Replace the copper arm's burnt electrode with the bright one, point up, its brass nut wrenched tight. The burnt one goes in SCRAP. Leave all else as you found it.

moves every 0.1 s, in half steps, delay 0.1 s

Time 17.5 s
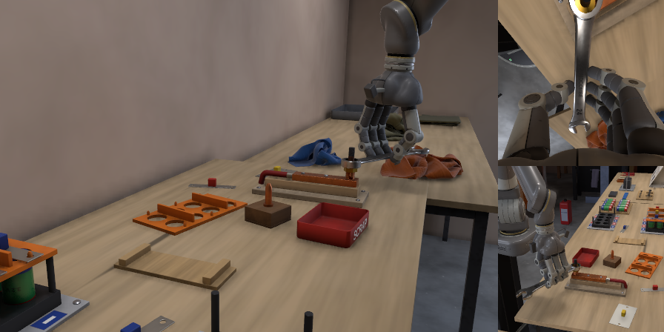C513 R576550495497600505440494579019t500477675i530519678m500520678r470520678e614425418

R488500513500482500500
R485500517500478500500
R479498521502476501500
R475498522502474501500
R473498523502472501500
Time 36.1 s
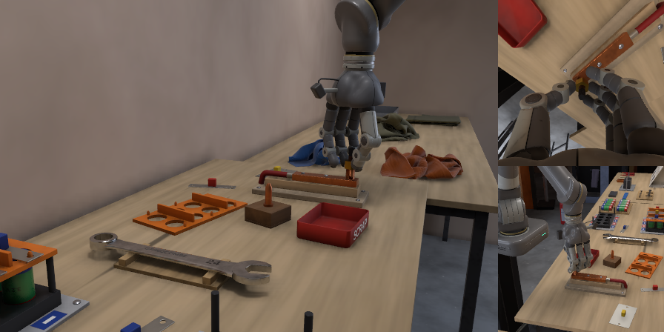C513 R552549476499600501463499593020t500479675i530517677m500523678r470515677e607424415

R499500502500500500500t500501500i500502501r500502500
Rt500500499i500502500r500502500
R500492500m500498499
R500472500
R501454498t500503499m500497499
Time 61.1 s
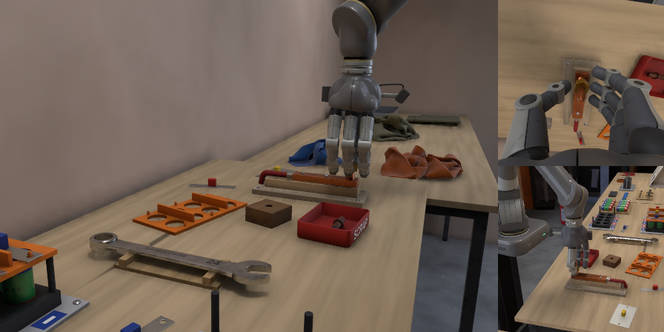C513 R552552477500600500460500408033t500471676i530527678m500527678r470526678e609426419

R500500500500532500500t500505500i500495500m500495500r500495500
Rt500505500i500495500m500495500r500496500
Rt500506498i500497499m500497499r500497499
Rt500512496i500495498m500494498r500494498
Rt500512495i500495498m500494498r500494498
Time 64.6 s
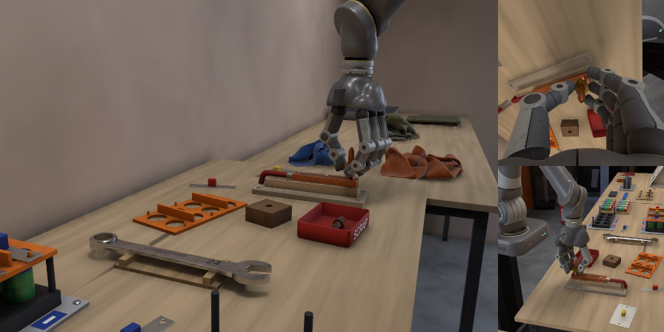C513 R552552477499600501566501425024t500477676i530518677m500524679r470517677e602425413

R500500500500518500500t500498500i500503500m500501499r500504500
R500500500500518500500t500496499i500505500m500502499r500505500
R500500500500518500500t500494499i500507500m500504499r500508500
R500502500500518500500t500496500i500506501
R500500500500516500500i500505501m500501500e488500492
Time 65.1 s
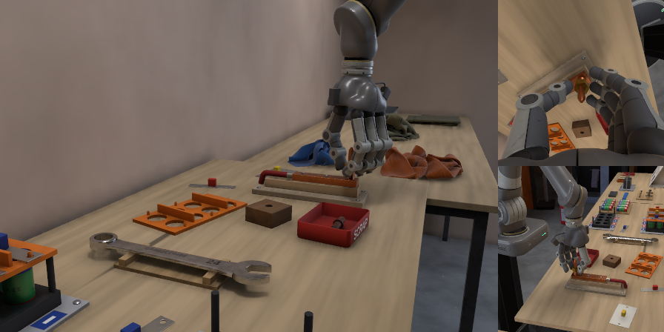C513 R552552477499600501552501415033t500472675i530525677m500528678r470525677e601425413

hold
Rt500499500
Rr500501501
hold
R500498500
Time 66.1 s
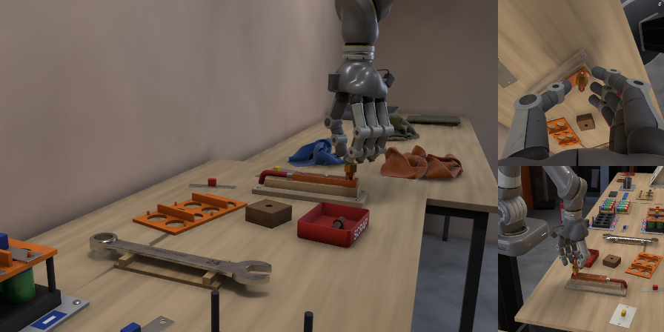C513 R552541477499600501549501413034t500470676i530527678m500527678r470528678e604423408

R482468482498486499500i500501500m500501500r500501500
R466484467498474499500
R450494450501460498500
R431502435501448498500
R418506423498438499500
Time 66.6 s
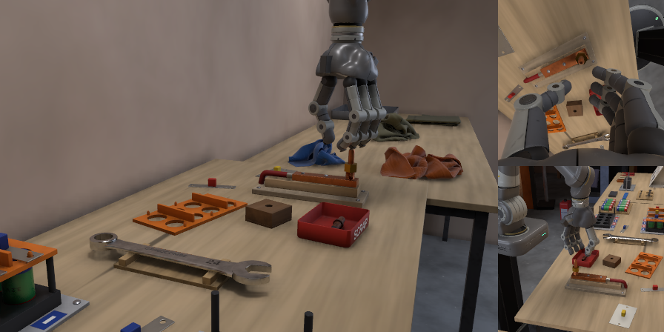C513 R538537463500600500577500436035t500470676i530528678m500528678r470528678e604423405

R412510415498432499500
R410512412500432500500
R410510412500432500500
R410510414498430499500
R410512414498430499500
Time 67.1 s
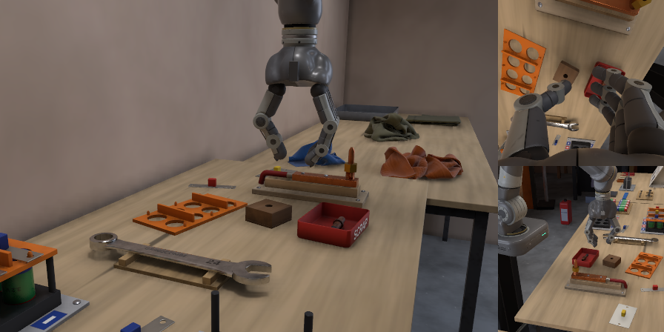C513 R516540442502600500600498491035t500470676i530528678m500528678r470528678e594425405

R410512414498432501500
R410510412499432502500
R412510413500432500500
R412510413500432500500
R410510414499432502500
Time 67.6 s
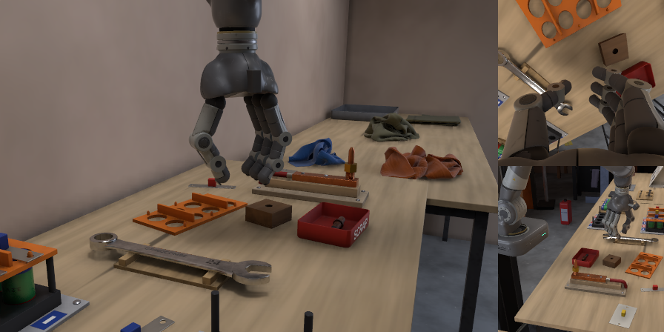C513 R489543415502600501580497560035t500470676i530528678m500528678r470528678e578431406

R415512418499434502500
R422512424500440500500
R435514436500450500500e446536501
R450518450499460502500
R467520470499474502500
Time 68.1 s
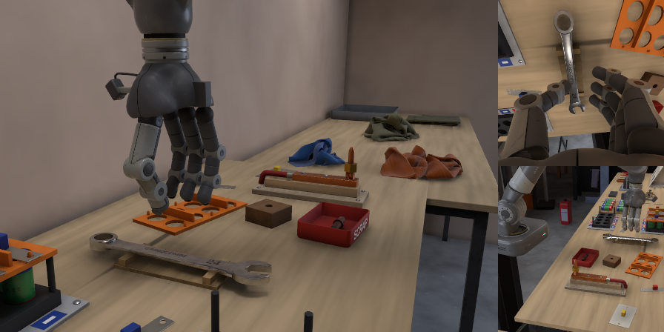C513 R472547398502600503545497589035t500470676i530528678m500528678r470528678e561440406

R480520482499486502500
R492512492499494502500
R498502499
hold
hold
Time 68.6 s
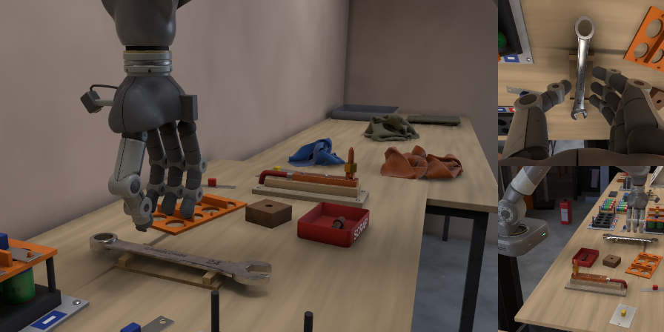C513 R469550396501600503538497592035t500470676i530528678m500528678r470528678e559442405

R506508500i500499500m500499500r500499500
R513518497t500501500
R523532494
R525542492
R521548493
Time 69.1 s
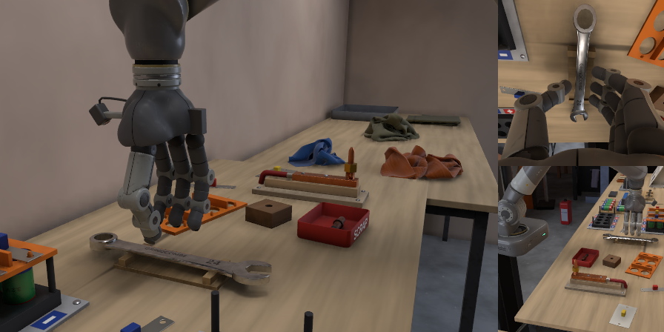C513 R473556395501600503539497592033t500471676i530527678m500527678r470528678e559442405

R511546497
R504536499
R502524501t500503500i500496500m500496500r500495500
R502512501t500504500i500495500m500495500r500494500
R500504500t500504500i500495500m500495500r500494500
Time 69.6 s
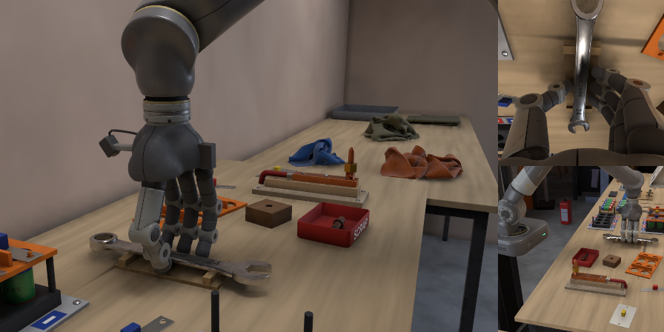C513 R474565394501600503539497592029t500472676i530524678m500525678r470524678e557444405

Rt500499500i500495500m500495500r500494500
Ri500495500m500495500r500494500
Ri500495500m500495500r500494500
R500502500i500494500m500494500r500499500
Ri500494500m500494500r500500499
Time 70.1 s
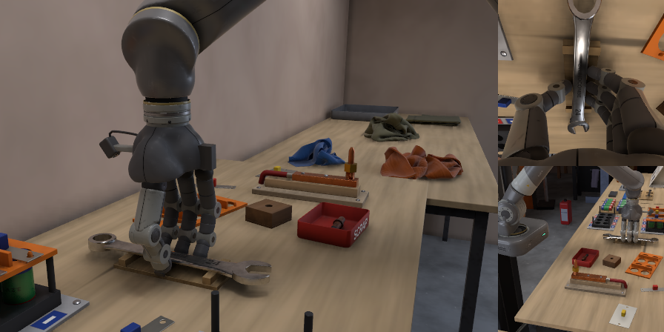C513 R475565395501600503539497592023t500471676i530517678m500517679r470519679e557444405

Ri500494500m500499500
Rt500508497i500497498m500496498r500494498
Rt500517495i500494497m500493497r500490498
Rt500523491i500491495m500489495r500487496
Rt500522492i500491496m500490496r500489496
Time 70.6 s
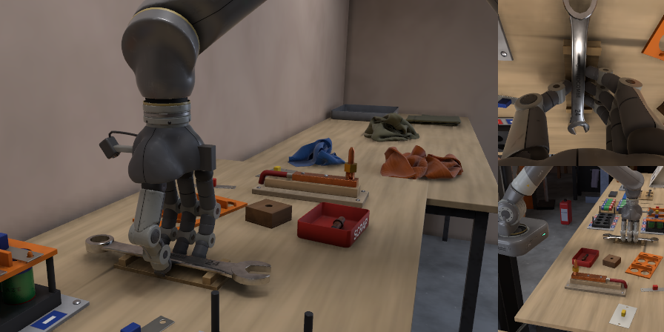C513 R474565394501600503539497592020t500472675i530515678m500516678r470516678e557444405

Rt500522492i500490496
R500494500m500490496
R500488500
R500478500
R500470500
R500464500
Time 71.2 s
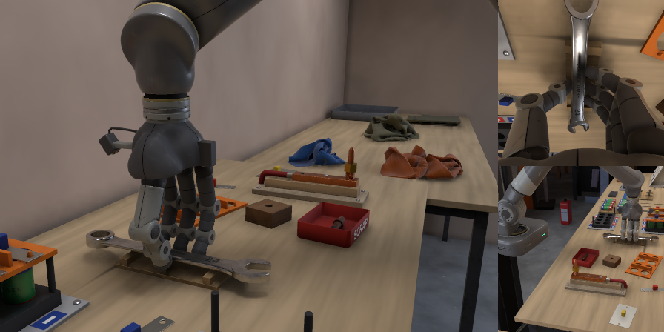C513 R474561394501600503539497592019t500473675i530515677m500516678r470516678e558442405

R500464500
R500476500
hold
hold
R500474500
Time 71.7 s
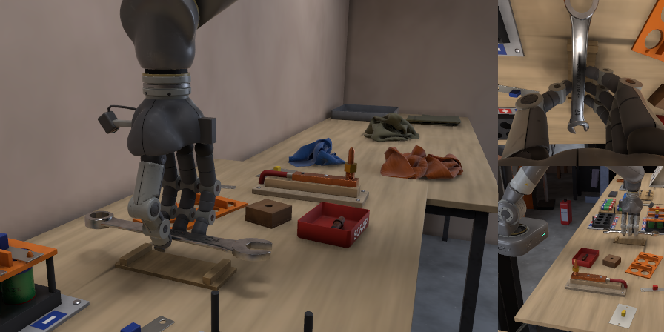C513 R474556394501600503539497592019t500473675i530515677m500515678r470516678e560441405

R501448502
R507434506500498500500
R511436513500496500500
R517442528500490500500
R528452541501482498500
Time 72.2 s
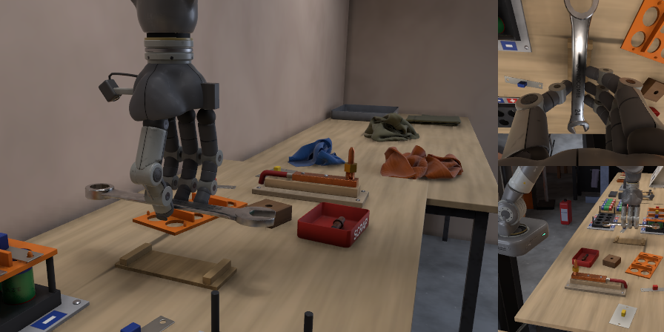C513 R476543397500600503536497593019t500473675i530515677m500515678r470516678e568436404

R540464557501474498500e545478519
R549474570500470500500e550476520
R557484585500466500500r500488495e555476518
R563492593501460498500
R566496598502458499500
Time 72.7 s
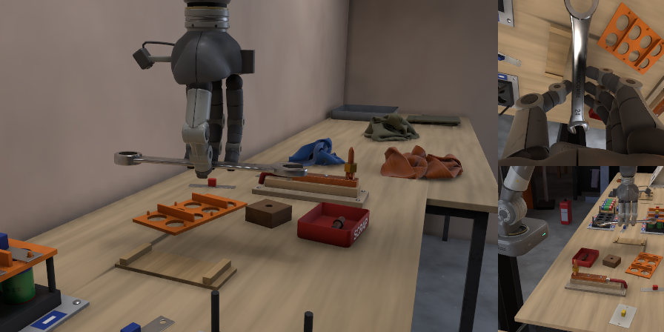C513 R489535415499600503509497600019t500473675i530515677m500515678r470516678e582429409

R568496598502458499500
R568494598501458498500
R566496599501458498500
R566496599500458500500
R566496598500458500500
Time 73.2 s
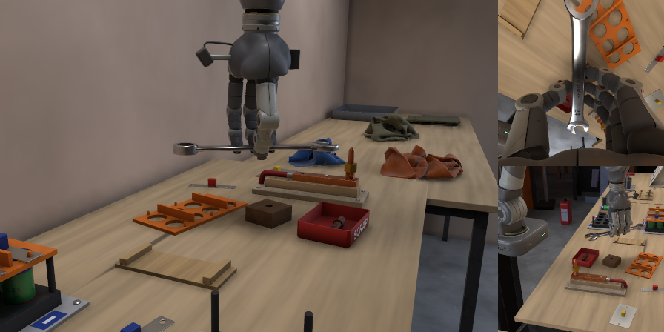C513 R507535443498600504469496595019t500473675i530515677m500515678r470516678e595426410

R568496598502458499500
R568496598502456499500
R566496598502456499500
R568496598502458499500
R566496598502458501500
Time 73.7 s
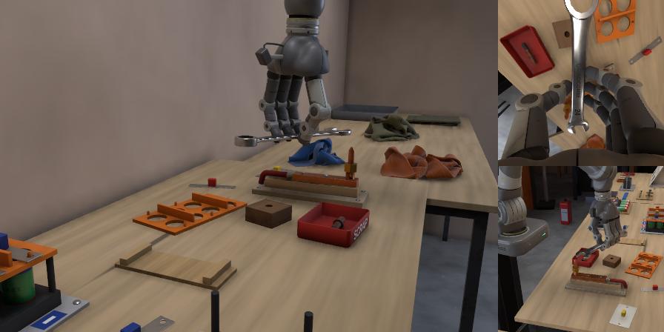C513 R527534473496600504431495572019t500473675i530515677m500515678r470516678e601425414

R566496598500458500500
R565496595501460498500
R560500590502462499500
R550504574502466501500
R540506559502474501500e511510536
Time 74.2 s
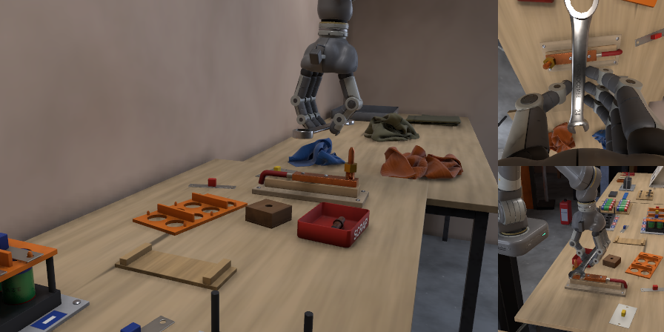C513 R542534496495600502411494545019t500473675i530515677m500515678r470516678e603427423

R528512539502484499500
R516516523502490501500
R506510508500494500500i500491497m500490497
R501502502
hold
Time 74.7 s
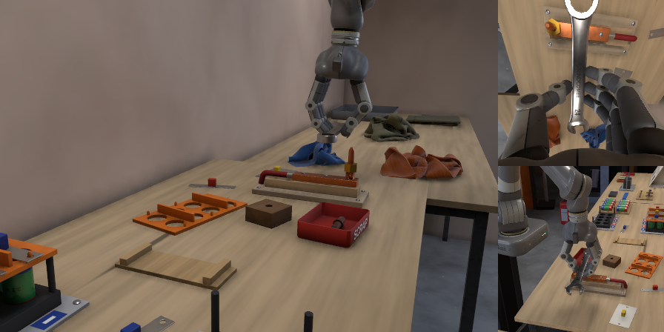C513 R548537503494600502406494534019t500473675i530515678m500516678r470516678e604429428

hold
R526500503502498499500
R552504508502496499500
R556506507507496498500
R543512504514496496500
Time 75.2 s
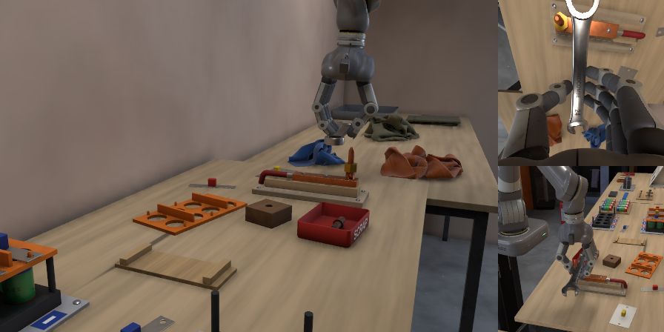C513 R556539505495600504405494531019t500473675i530516678m500516678r470516678e606428426

R518514495521498493500
R503514488525500492500
R496516491518500495500
R497514495
R502510499
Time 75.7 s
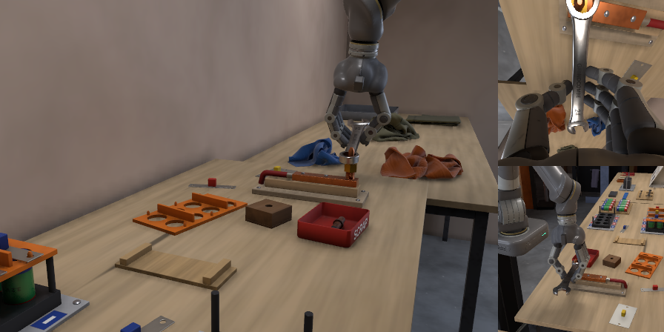C513 R559543504500598519405494530019t500473675i530515678m500516678r470516678e606426419

R507504498
R507500498
R508498502
R505500505
R500502508498500499500
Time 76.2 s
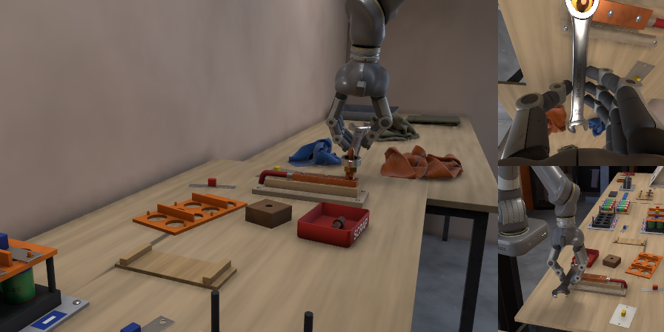C513 R560544504500598519405494530019t500473675i530516678m500516678r470516678e607426420

R499510510491500502500
R501520511484500506500
R502522507479500507500t500520493r500486495
R501520504482500505500
R499512502491500504500
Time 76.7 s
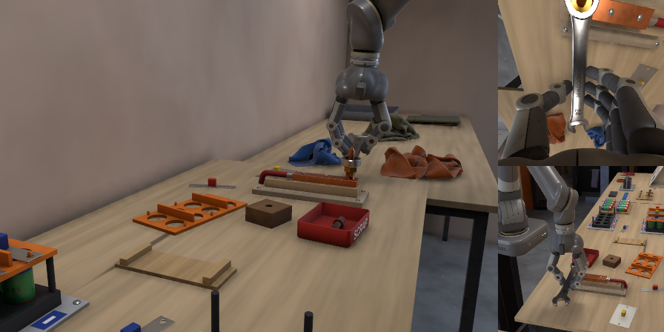C513 R560548505496600506405495530019t500473675i530515678m500516678r470516678e606429429

hold
R500498500500500500500
hold
hold
R501500498502500501500
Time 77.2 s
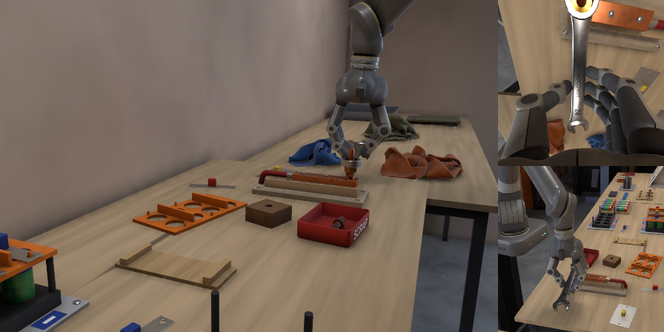C513 R560550506495600503405495530019t500473675i530515678m500516678r470516678e606430430

R501502496502502501500
R512502495502514501500
R524500490502526501500
R529498485500530500500
R529498485500530500500
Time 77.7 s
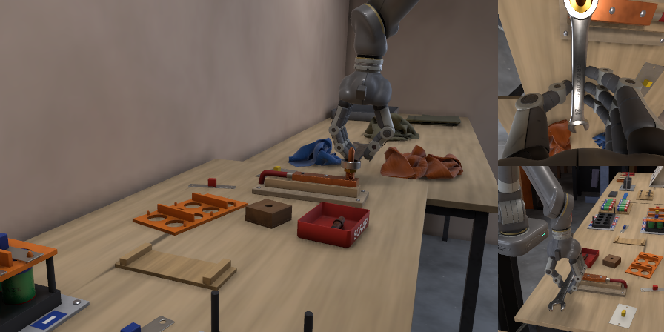C513 R563550504495600505410493542019t500473675i530515678m500516678r470516678e607428427

R528498483500530500500
R528498481500530500500
R527498478498532499500
R525500478498530499500r500485493
R522498479499526498500
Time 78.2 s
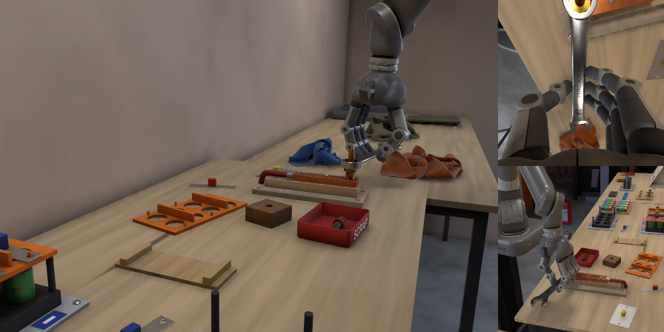C513 R571550500496600506426493567019t500474675i530515678m500516678r470518678e609426421

R518498480499520498500
R515500483498518499500
R513498483498516499500i500491497m500488495r500483493
R510498486
hold
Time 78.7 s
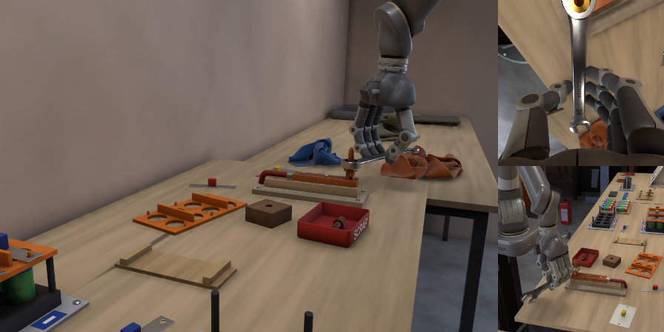C513 R574550497497600507436493576019t500475675i530516678m500517679r470519678e609425418

hold
hold
R508500488498508499500
R510500486498512499500
R510500486m500486495r500480492
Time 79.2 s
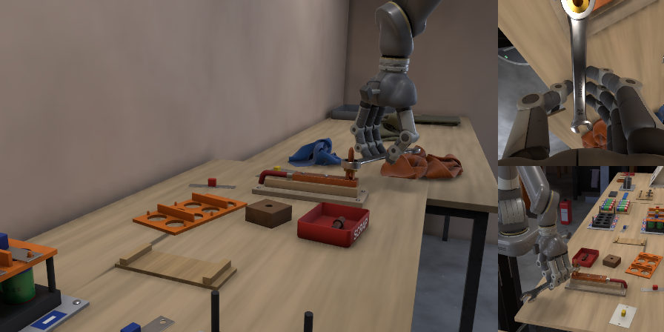C513 R574550497497600507438493578019t500476675i530516678m500518679r470521679e609425418

hold
Rt500518493i500489496m500486495r500483495
hold
R507500490
R498500499499492498500
R490500507499480498500
R490500507498484499500
Rt500519492i500488495m500487495r500487495
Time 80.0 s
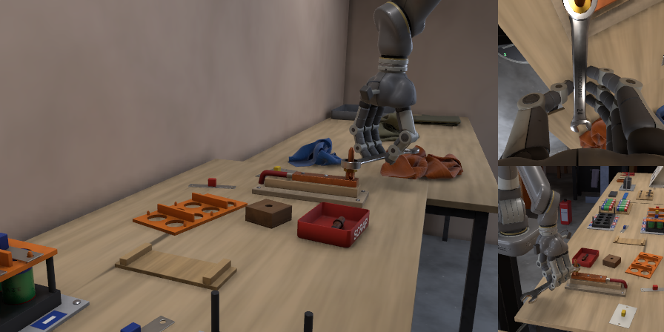C513 R573550498497600506432493573019t500475675i530517679m500518679r470519679e609426420

R500494500498500499500
R501488498
R500480500
R500470500
R500458500
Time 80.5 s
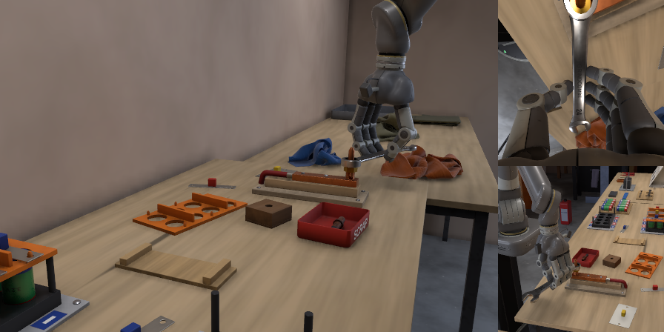C513 R573548498497600505432494573019t500475675i530516678m500517679r470519679e609425418

R500450500
R497452497
R492460492500502500500
R479472479500508500500
R465480463500512500500
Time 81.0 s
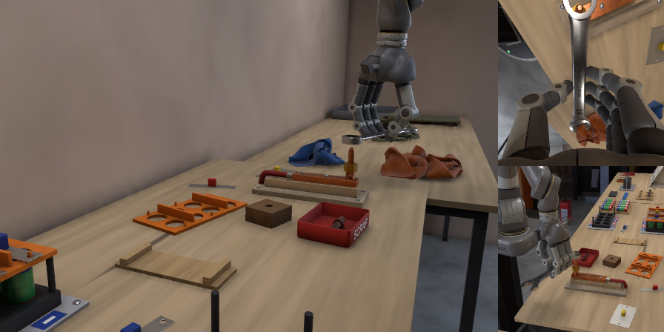C513 R571536497497600506433494574019t500475675i530516678m500517679r470519679e610423412

R447488444500518500500
R434494432500522500500
R425498421498526499500
R421500418498528499500
R420500415500528500500
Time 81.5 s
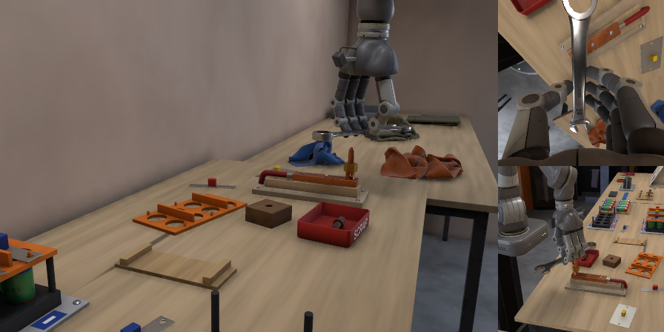C513 R554534479498600506449494586019t500475675i530516678m500517679r470519679e610422404

R418500415500528500500
R418498415499528502500
R419500417499528502500
R419500417500528500500
R418500415498528499500
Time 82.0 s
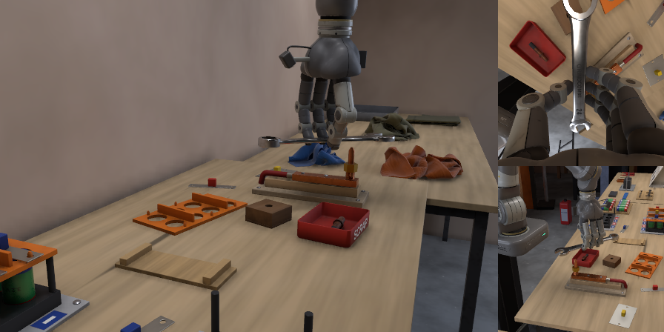C513 R532535456500600507474494596019t500475675i530516678m500517679r470519679e606423403

R418500415498528501500
R419500417499528502500
R420500415499528502500
R420500415500528500500e452514524
R420498415500528500500
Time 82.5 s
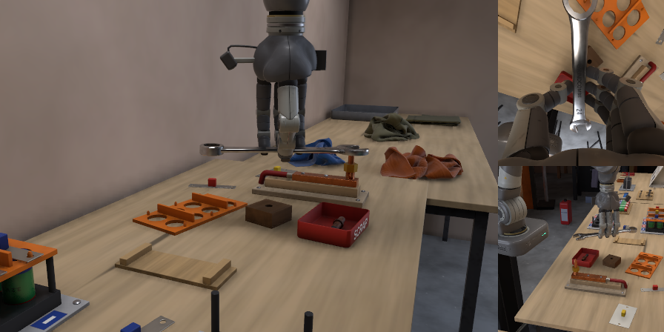C513 R510535432502600506500494600019t500475675i530516678m500517679r470519679e594425408

R419500417499528502500
R423504418498526501500
R428506424498526501500
R434512434499524502500i500490496m500489496
R442516440500520500500
